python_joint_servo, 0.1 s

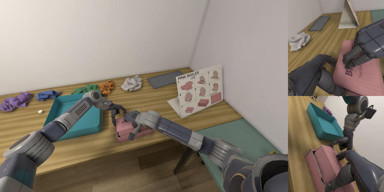R joints 37 42 -86 95 24 -54 16, 510 -17 86, 18 0 -98, 76 64 14, 94, tips 16 -5 125, 23 106 124, 6 101 125, -10 40 66, -21 39 60. L joints 18 63 -75 43 91 -64 -22, 580 54 66, -40 -14 -91, -68 71 19, 82, tips 16 4 124, 23 -94 126, 6 -92 126, -10 -41 59, -22 -41 54. Torso joints 631. Base. Head -10 43. Camera 115 -15 697, 71 -13 -69, -18 -98 0
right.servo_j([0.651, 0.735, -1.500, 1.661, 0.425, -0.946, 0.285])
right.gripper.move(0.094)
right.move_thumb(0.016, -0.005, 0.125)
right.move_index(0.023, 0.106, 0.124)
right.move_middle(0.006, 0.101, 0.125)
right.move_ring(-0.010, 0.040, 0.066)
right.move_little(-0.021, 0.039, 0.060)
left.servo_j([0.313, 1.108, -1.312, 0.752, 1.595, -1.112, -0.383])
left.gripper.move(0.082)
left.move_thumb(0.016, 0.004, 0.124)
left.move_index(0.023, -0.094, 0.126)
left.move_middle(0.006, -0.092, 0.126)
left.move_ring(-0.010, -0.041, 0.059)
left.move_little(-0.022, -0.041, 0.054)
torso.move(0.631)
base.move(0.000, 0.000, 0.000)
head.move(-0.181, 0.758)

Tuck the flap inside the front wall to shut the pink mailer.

right.servo_j([0.580, 0.809, -1.447, 1.606, 0.589, -1.055, 0.265])
right.gripper.move(0.078)
right.move_thumb(0.018, 0.001, 0.127)
right.move_index(0.024, 0.100, 0.126)
right.move_middle(0.006, 0.101, 0.126)
right.move_ring(-0.010, 0.041, 0.066)
right.move_little(-0.021, 0.039, 0.059)
left.servo_j([0.316, 1.096, -1.312, 0.754, 1.595, -1.100, -0.395])
left.gripper.move(0.067)
left.move_thumb(0.015, -0.002, 0.125)
left.move_index(0.023, -0.092, 0.126)
left.move_ring(-0.011, -0.042, 0.060)
head.move(-0.182, 0.758)
